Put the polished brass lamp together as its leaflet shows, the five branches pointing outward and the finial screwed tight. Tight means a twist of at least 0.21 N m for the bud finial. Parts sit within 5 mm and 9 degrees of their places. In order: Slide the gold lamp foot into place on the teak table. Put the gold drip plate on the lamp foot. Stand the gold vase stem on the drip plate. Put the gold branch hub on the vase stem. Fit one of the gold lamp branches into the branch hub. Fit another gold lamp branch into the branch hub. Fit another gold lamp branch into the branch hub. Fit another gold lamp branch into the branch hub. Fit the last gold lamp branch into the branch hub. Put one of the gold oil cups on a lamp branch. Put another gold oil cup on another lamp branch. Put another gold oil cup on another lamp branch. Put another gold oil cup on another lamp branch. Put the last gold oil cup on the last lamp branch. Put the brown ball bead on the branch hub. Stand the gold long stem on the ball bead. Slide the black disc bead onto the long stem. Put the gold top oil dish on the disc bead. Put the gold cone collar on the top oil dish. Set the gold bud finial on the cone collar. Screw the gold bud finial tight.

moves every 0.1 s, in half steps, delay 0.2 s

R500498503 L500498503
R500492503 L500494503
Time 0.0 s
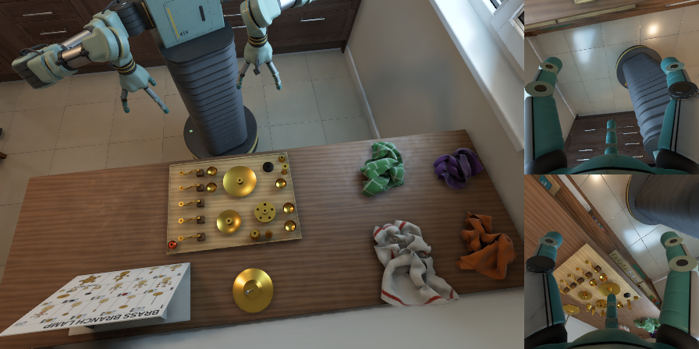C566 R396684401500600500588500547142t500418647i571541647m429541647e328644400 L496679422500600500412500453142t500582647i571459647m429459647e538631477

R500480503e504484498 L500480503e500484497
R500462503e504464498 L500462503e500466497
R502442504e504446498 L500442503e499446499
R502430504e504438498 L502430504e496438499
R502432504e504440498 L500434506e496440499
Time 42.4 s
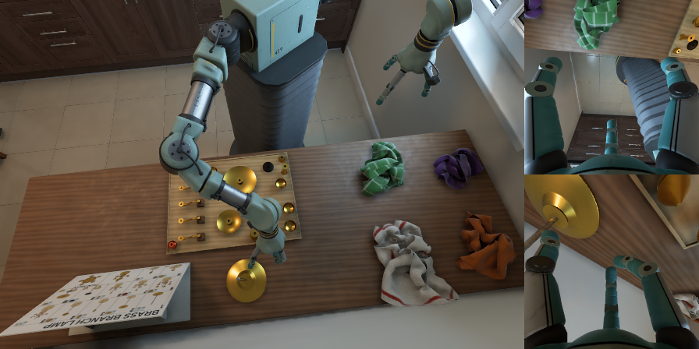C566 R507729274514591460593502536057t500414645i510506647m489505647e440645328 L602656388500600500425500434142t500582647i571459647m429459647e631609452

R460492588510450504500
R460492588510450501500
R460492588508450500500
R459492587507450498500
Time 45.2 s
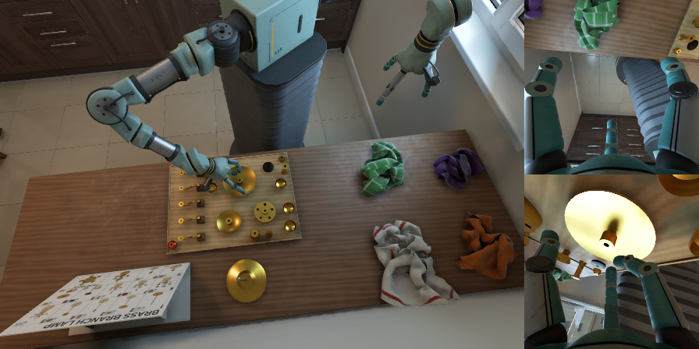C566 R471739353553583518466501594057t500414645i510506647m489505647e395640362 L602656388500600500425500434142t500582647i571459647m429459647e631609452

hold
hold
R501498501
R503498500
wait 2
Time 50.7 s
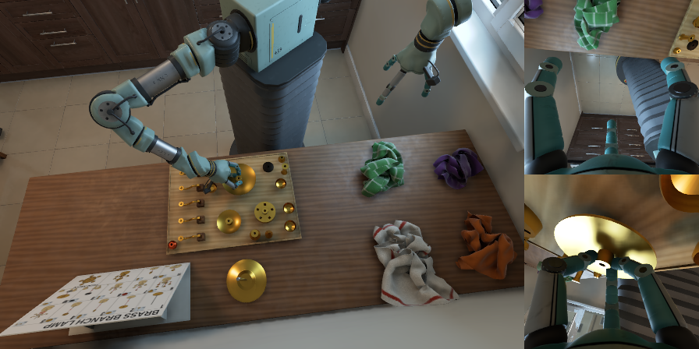C566 R471739351552583519466500594013t500469646i505503646m494504646e395640361 L602656388500600500425500434142t500582647i571459647m429459647e631609452

R497390470500514506500
R493384448502524510500
R491388424501536514500
R488396409502542515500
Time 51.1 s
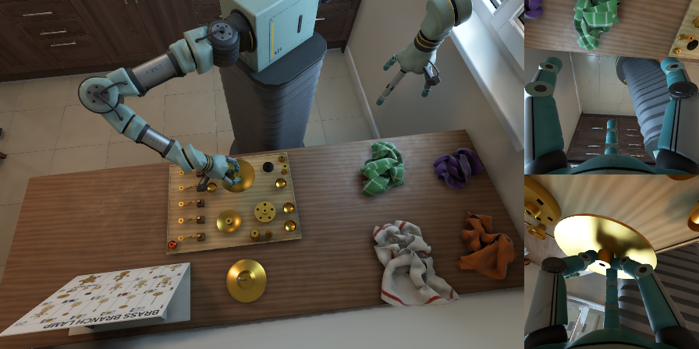C566 R471723347551584516472499596013t500469646i505503646m494504646e390635369 L602656388500600500425500434142t500582647i571459647m429459647e631609452

R489402401502548515500
R488406397501548514500
R489406399499550513500
R489406399498550511500
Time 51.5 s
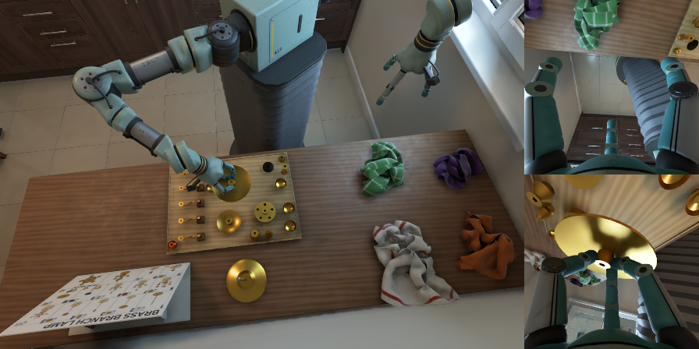C566 R469708331546589505497496600013t500469646i505503646m494504646e389633370 L602656388500600500425500434142t500582647i571459647m429459647e631609452

R489406399496550510500
R489406399496550507500
R489406399496550507500
R489406399495550506500
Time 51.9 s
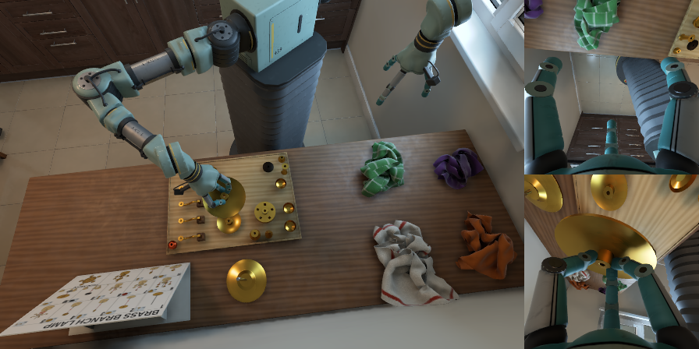C566 R467694314540591492525497597013t500469646i505503646m494504646e392632366 L602656388500600500425500434142t500582647i571459647m429459647e631609452

R489406399493550505500
R489408399493552502500
R489408399492552500500
R491414397493550499500
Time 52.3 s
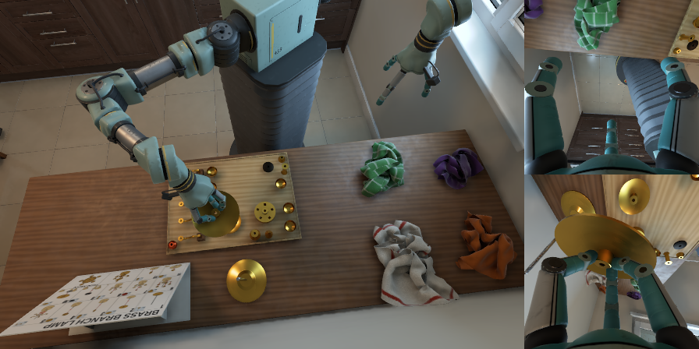C566 R465680296534592480551500586013t500469646i505503646m494504646e397633359 L602656388500600500425500434142t500582647i571459647m429459647e631609452

R493422394491550498500
R499440394490548496500
R503460392488548495500
R507478393488544495500
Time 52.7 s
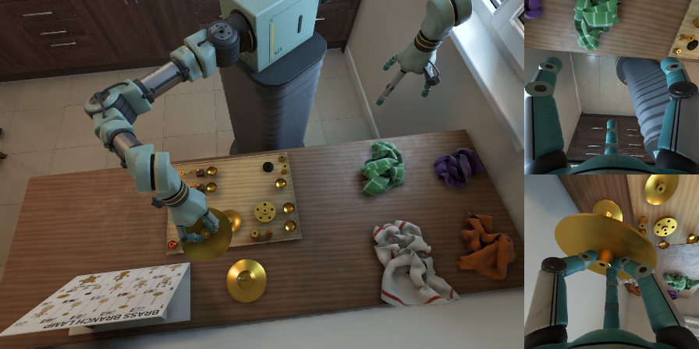C566 R464668278527591468573502568013t500469646i505503646m494504646e405635350 L602656388500600500425500434142t500582647i571459647m429459647e631609452

R510490396488542495500e567510444
R512498400488538495500e565504449 Le498500496
R514502402488538492500e567502453
R514504407488534492500
